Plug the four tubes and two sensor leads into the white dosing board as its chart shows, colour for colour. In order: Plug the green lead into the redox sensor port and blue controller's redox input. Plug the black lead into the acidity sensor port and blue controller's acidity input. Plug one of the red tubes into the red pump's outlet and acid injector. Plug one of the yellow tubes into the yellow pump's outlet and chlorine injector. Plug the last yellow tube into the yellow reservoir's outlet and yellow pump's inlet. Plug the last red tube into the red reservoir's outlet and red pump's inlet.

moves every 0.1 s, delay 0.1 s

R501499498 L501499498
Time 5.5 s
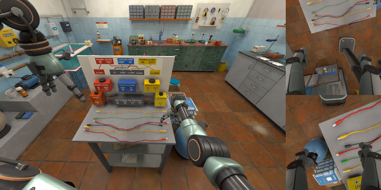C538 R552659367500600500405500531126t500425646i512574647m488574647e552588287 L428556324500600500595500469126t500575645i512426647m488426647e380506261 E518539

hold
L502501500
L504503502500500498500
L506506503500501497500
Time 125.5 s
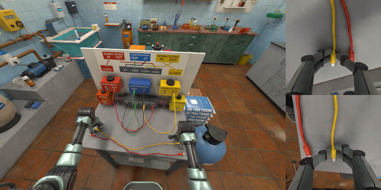C545 R560684316507600501491500600007t500487645i512510646m488513646e556632236 L412684340494600504448500414009t500514645i512490646m488487646e420626259 E500546

L500502498t500468480i500524487m500526487
Lm500525487
hold
hold
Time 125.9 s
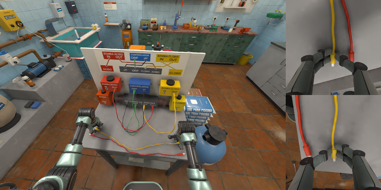C545 R560684316507600501491500600005t500489644i512510646m488513646e556632236 L412685340494600504448500414005t500511644i512490645m488487646e420626259 E500546

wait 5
R500501498 L500501498
R500496497 L500496497
R500490496 L500490496
R500482495 L500482495
R500479494 L500478494
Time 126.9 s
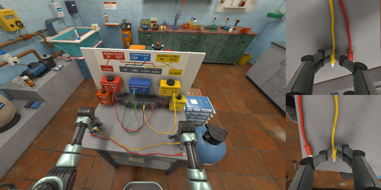C545 R560683315507600500491500600005t500490644i512510646m488513646e556632235 L412684339494600503448500414005t500511644i512490645m488487646e420626258 E500546

R500482495 L500481495
R500487497 L499486497
R500493499
L500497500
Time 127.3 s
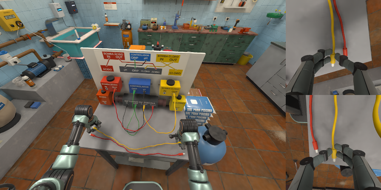C545 R560676314507600501491500600005t500490644i512510646m488513646e555632235 L412676338494600503448500414005t500511644i512490645m488487646e418626257 E500546

L501499499
hold
hold
hold
R501500499
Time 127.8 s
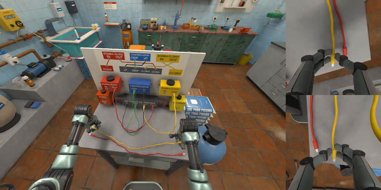C545 R560675313507600500491500600005t500490644i512510646m488513646e555632235 L412675338494600503448500414005t500511644i512490645m488487646e417626257 E500546

hold
hold
R501499499
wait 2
R501493498502500503500 L499493498501500499500
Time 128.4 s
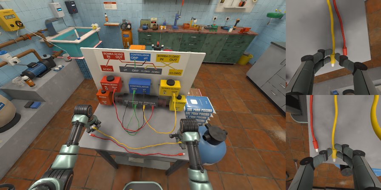C545 R560675313507600500491500600005t500490644i512510646m488513646e555632235 L412675338494600503448500414005t500511644i512490645m488487646e417626257 E500546

R503486496503500506500 L498485497503500498500
R505478493505500509500 L496477494505500497500
R506473489507499511500 L494472489507500496500
R505471481508499513500 L494470482508500496500
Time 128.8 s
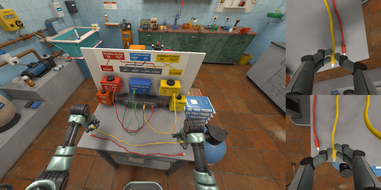C545 R561671313501600503491497600005t500490644i512510646m488513646e563632232 L412671337496600506448503414005t500511644i512490645m488487646e413625254 E500546

R502473474507499514500 L494472475507500496500
R499477466506498512500 L495477467506500496500
R497484463504498510500 L495484464505500497500
R496491468503499507500 L497491469503500498500
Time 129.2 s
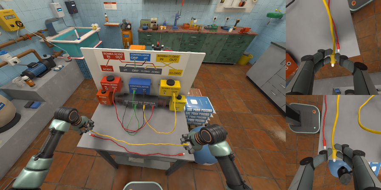C545 R562660305484598514491484598005t500490644i512510646m488513646e592623220 L409660330501599517449515415005t500511644i512490645m488487646e394617241 E500546

R497496479 L498496479501500498500
R498498490500500502500 L499499490
hold
L500500500
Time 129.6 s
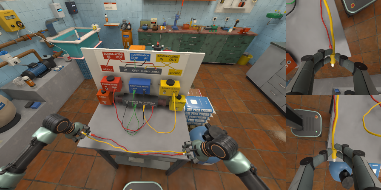C545 R560656294476595517491480598005t500490644i512510646m488513646e608611213 L408656319504598521449520416005t500511644i512490645m488487646e381606232 E500546

hold
hold
hold
hold
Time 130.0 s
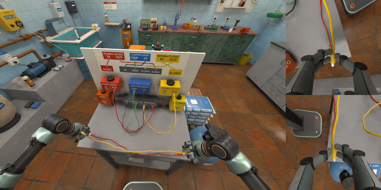C545 R560656293475595517491480598005t500490644i512510646m488513646e608610212 L408657318504598520449520416005t500511644i512490645m488487646e380605231 E500546

L499499499
hold
hold
hold
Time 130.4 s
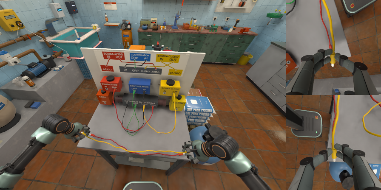C545 R560656294475595517491480598005t500490644i512510646m488513646e608610212 L408656318504598520449520416005t500511644i512490645m488487646e380605231 E500546

B500499499
B504491493
B510477483
B516463474
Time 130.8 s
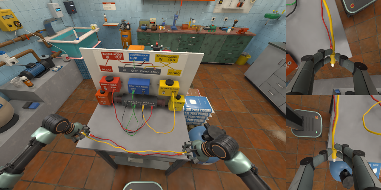C545 R561656294476595517491480598005t500490644i512510646m488513646e610610213 L408657319505598520450520416005t500511644i512490645m488487646e381605232 E500546

B518456469
B517460471
B512471478
R495497496 B505487490
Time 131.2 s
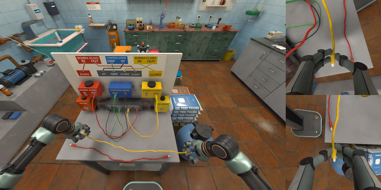C545 R559657293475595516491481598005t500490644i512510646m488513646e605609211 L407656318504598520449519416005t500511644i512490645m488487646e376605228 E500546

hold
hold
hold
hold
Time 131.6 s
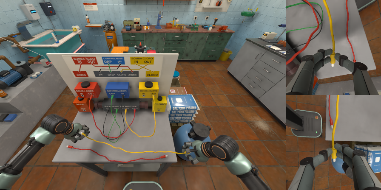C545 R560656293475595517491480598005t500490644i512510646m488513646e608610212 L407657318505598520449520416005t500511644i512490645m488487646e380604231 E500546

hold
hold
hold
hold
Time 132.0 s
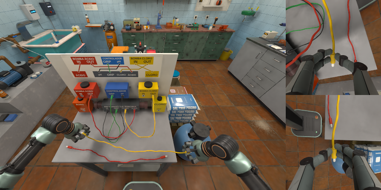C545 R560657293475595517491481598005t500490644i512510646m488513646e607610212 L407656318504598520449519416005t500511644i512490645m488487646e379605231 E500546

hold
hold
hold
R500501505501497500500 L509493501502502499500
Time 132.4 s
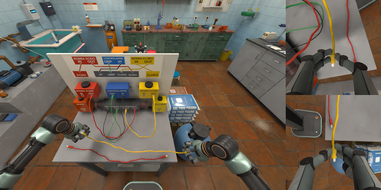C545 R560656294475595517491480598005t500490644i512510646m488513646e609610212 L408657318505598520449520416005t500511644i512490645m488487646e381605232 E500546

R496503512501493499500 L516487503504505498500
R492505519502488497500 L525480504506509497500
R489505524502484496500 L532475506507511496500
R488506528503483497500 L537472508508512495500
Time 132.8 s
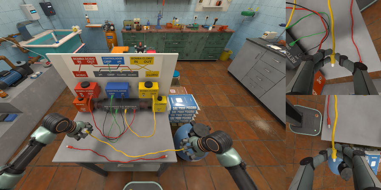C545 R558658300476596516478479595005t500490644i512510646m488513646e597619215 L416650320510596526443527422005t500511644i512490645m488487646e380606232 E500546

R488507530503482497500 L540471510508513494500
R489508530503481497500 L542472511508514494500
R488507529504481497500 L542473511508514493500
R488507529504482497500 L542476512508514492500
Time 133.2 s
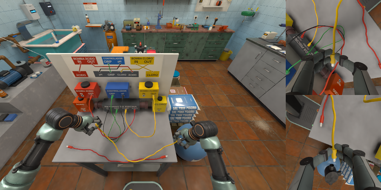C545 R553661311476596513456477587005t500490644i512510646m488513646e576630228 L431640324521592533433538436005t500511644i512490645m488487646e390614236 E500546

R488507529504482498500 L542479513507514492500
R488507530505482498500 L542482516507514491500
R488508530505482498500 L542485518506514491500
R488508531505481499500 L542489519506514491500
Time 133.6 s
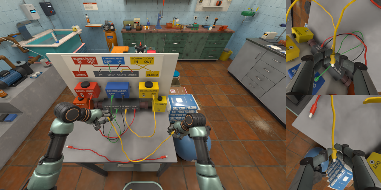C545 R547665325476596512431474568005t500490644i512510646m488513646e564632240 L451630331541583536427554458005t500511644i512490645m488487646e408624245 E500546

R489507530505482499500 L541493520505514490500
R488507530505482499500 L541496523505515490500
R488507529505482500500 L540499524504514490500
R489506529505482500500 L540501525504514490500
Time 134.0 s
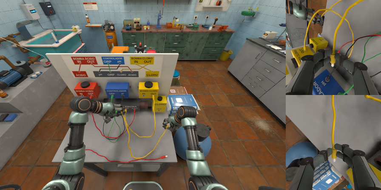C545 R542669338473596511415471545005t500490644i512510646m488513646e558630252 L469628341560574531429567478005t500511644i512490645m488487646e428628255 E500546

R490506528505482500500 L539502525503514489500
R489506529505482501500 L539503527502514489500
R490506529505482502500 L538503528502513490500
R491505530504483501500 L535503530502512490500
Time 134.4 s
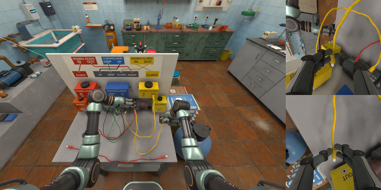C545 R537672351469595510407468519005t500490644i512510646m488513646e555626264 L486629352576562519437578495005t500511644i512490645m488487646e441625267 E500546

R492504531504484501500 L530503529501511491500
R494502526503489501500 L519502524500507495500
R497500519502494501500 L510500517500503497500
R498499510 L504499508
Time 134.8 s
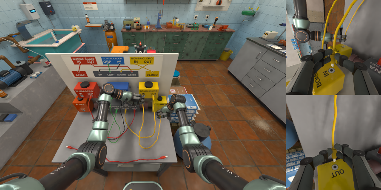C545 R534674363466594508406466498005t500490644i512510646m488513646e555620277 L497630363584554508446584504005t500511644i512490645m488487646e446618279 E500546

hold
hold
hold
hold
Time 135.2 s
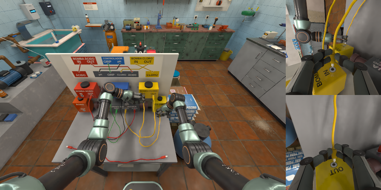C545 R534674365466594508406466497005t500490644i512510646m488513646e555618280 L498630365584553508447584504005t500511644i512490645m488487646e447616282 E500546

hold
hold
hold
L499498499
hold
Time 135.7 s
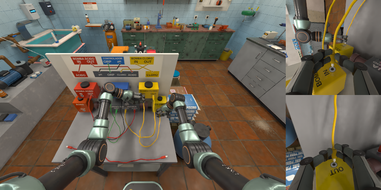C545 R534674365466594508406466497005t500490644i512510646m488513646e555618280 L498630365584553508447584504005t500511644i512490645m488487646e447616282 E500546

L500499499
hold
hold
R501499503 L501499503499500501500
R502499507 L501498506
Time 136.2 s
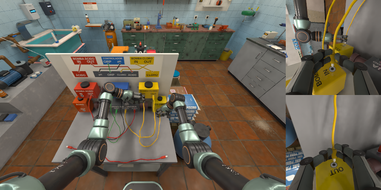C545 R534674365466594508406466497005t500490644i512510646m488513646e555618280 L498630365584553508447584504005t500511644i512490645m488487646e447616282 E500546

R502498508 L501498507499499500500
R501498507500501499500 L500499506499499500500
R500499506 L500499506
R499498506 L499498505
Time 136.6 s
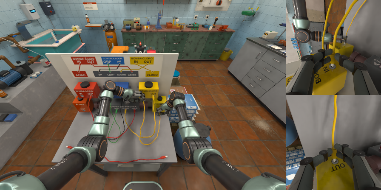C545 R534674368466594508406466498005t500490644i512510646m488513646e556615283 L498630369584554508446584502005t500511644i512490645m488487646e447614285 E500546

R500497506 L499498505
R501497506 L499498506
R501498506
L499499504
